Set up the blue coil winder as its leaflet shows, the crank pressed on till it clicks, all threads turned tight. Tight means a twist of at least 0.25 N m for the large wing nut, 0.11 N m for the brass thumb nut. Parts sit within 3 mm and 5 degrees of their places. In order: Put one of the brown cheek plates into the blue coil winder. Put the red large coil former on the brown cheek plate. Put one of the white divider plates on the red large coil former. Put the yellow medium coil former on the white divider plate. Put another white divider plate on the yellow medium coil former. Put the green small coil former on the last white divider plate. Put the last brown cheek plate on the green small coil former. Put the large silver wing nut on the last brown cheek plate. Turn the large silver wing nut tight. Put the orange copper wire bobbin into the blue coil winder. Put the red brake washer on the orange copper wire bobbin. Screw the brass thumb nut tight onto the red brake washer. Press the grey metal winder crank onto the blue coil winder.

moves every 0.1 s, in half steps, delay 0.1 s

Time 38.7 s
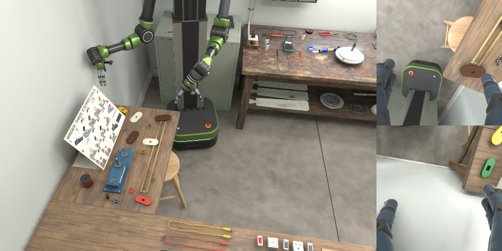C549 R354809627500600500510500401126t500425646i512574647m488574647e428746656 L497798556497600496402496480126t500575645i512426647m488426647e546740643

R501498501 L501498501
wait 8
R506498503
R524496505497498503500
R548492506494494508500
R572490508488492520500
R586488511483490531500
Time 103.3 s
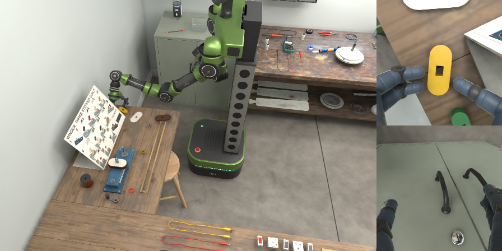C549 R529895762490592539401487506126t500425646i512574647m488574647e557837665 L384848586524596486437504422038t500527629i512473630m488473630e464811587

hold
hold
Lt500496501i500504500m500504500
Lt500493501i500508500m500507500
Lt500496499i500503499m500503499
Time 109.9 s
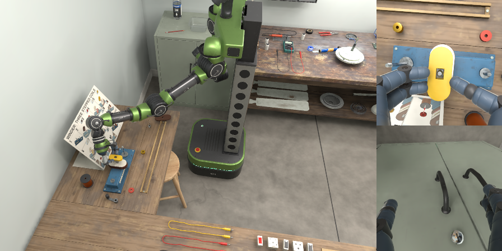C549 R529895762490591539401487506126t500425646i512574647m488574647e557837665 L396819467535594502485508401027t500523629i512479630m488479630e454778527

L501512502
L502512501
L504512501
L504512501
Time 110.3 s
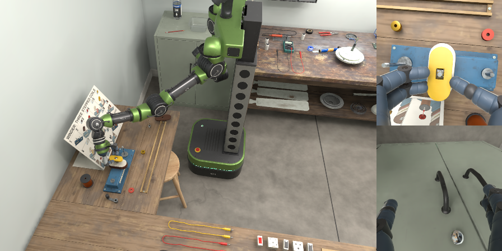C549 R529895762490591539401487506126t500425646i512574647m488574647e557837665 L396822467535594502485508401027t500523629i512479630m488479630e454779527

L504512501
L501512502
L501512502
L501512502
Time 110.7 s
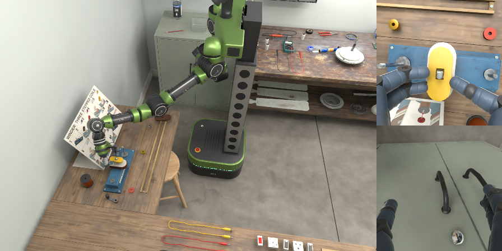C549 R529895762490591539401487506126t500425646i512574647m488574647e557837665 L396824467535594502485508401027t500523629i512479630m488479630e454779527

L502510501
L502510501
L502510501
L504512501
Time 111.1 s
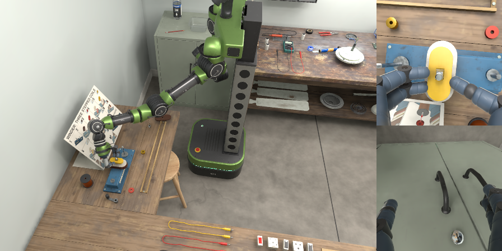C549 R529895762490591539401487506126t500425646i512574647m488574647e557837665 L396826467535594502485508401027t500522629i512479630m488478630e454780527

L504512501
L504512501
L501508502
hold
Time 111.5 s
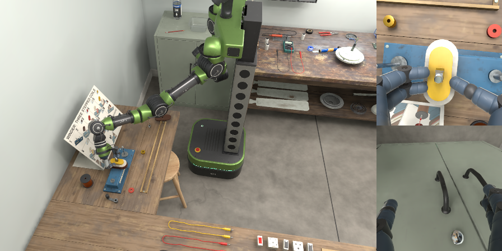C549 R529895762490591539401487506126t500425646i512574647m488574647e557837665 L396829467535594502485508401027t500522629i512479630m488478630e454780527

Lt500493497i500504499m500507497
Lt500492496i500505499
Lt500491495i500506498m500508496
Lm500509496
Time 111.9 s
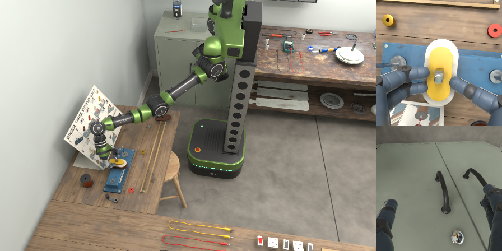C549 R529895762490591539401487506126t500425646i512574647m488574647e557837665 L396829467535594502485508401026t500522629i512479630m488478630e454780527

Lt500493497i500505499m500507497
R502500501 Lt500497499i500502500m500503499
L501496502t500501500i500499500m500499500
L501494502t500502500i500498500m500498500
L501492502t500503500i500496500m500497500
L501488502t500504500i500495500m500496500
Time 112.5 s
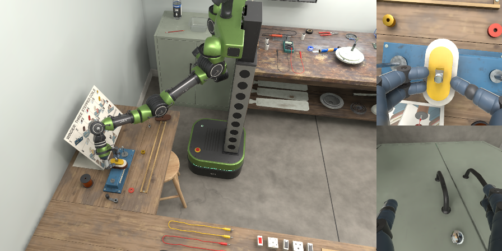C549 R529895762490591539401487506126t500425646i512574647m488574647e557837665 L396829467535594502485508401031t500524629i512477630m488476631e454780527

L503482503t500508500i500493500m500493500
L504470501m500495500
L503460503
L498448508497498503500
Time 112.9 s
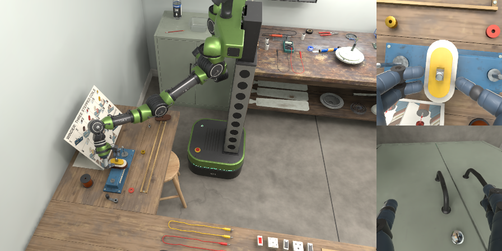C549 R529895762490591539401487506126t500425646i512574647m488574647e557837665 L396824467535594502485508401044t500532629i512471630m488470631e454780527

L489442516494494507500t500500501
L485448525485486515500
L481460532476476524500
L478476535470466533500i500499500
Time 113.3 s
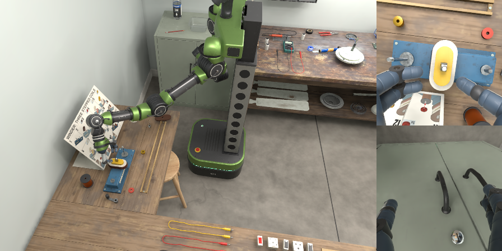C549 R529895762490591539401487506126t500425646i512574647m488574647e557837665 L394817470528596498491501400045t500532630i512470630m488470631e454782530

L478484535468460539500
L477490537470458541500
L475492537473456542500
L475494539477456543500
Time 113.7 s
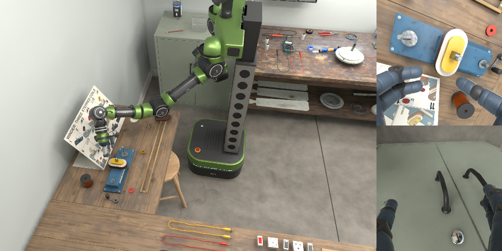C549 R529895762490591539401487506126t500425646i512574647m488574647e557837665 L389816475509599486515485402045t500531630i512470630m488470631e456791536

L472496540481454546500
L474498540484454548500
L472498542488454549500
L473500542492452550500
